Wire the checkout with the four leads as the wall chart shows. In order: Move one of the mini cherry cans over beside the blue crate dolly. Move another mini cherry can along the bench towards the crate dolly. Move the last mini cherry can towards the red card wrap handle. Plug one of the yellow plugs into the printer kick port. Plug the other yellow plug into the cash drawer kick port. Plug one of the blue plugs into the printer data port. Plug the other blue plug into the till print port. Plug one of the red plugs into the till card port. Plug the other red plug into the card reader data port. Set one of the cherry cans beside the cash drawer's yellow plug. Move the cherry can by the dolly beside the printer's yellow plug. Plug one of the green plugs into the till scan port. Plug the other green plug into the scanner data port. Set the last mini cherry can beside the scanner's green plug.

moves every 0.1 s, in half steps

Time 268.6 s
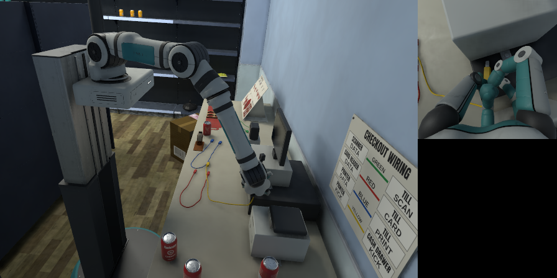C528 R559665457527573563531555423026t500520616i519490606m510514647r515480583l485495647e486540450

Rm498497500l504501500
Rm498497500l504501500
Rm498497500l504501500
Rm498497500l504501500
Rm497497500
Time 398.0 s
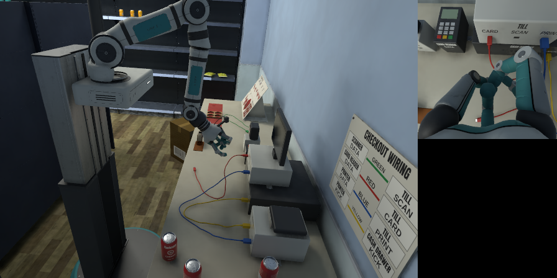C528 R526653515569572503442558443036t500517621i519490606m523532646r513483587l463488646e487507514

R393514500500472503500
R402516497502470507500r499500502
R411518494505468509500
R428520493505466512500
R444520493505464512500
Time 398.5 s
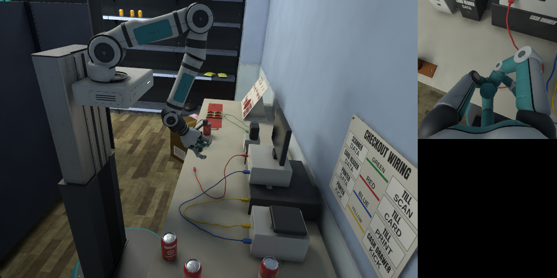C528 R503658516562575521455557431035t500517620i519490606m523532646r513483587l463488646e491513504

R457520493505464509500
R461520491504462508500
R462518492505462507500r499500502
R461518491506464502500
R461518491506464499500
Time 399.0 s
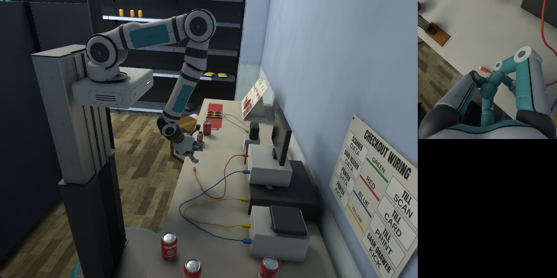C528 R491663515545578543476557421035t500517620i519490606m523532646r513483587l463488646e493518483

R464518491504462498500
R467516493505462497500
R467516493505464494500
R468514495504464493500
R471514494504464493500r499500502
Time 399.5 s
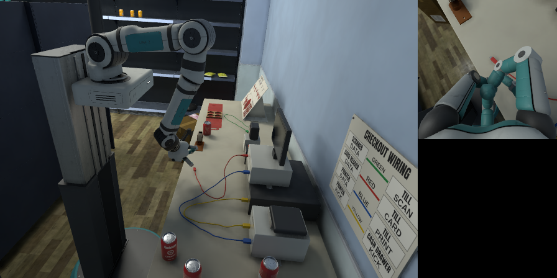C528 R480668514529574560510560421035t500517620i519490606m523532646r513483586l463488646e491525466

R473514496502464491500
R475514495503464490500
R484514494503466490500
R495514493503466490500
R512514492503464490500
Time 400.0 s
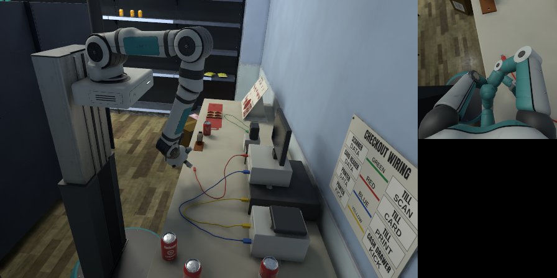C528 R475673513515570570540560431035t500517621i519490606m523532646r513483586l463488646e489530459

R530514491503464490500
R556514489502466494500
R571516489500468497500
R569524498496472499500
R553534508496478499500
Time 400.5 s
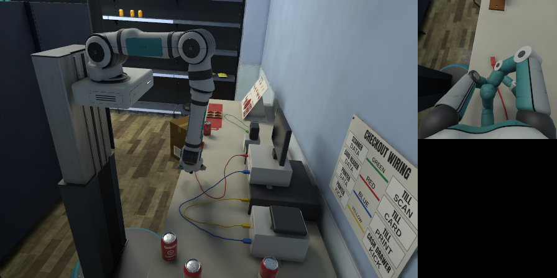C528 R490678510496570572562558447035t500517621i519490606m523532646r513483586l463488646e492532465

R527538512497488500500
R505532512r499500502
R496518507
hold
hold
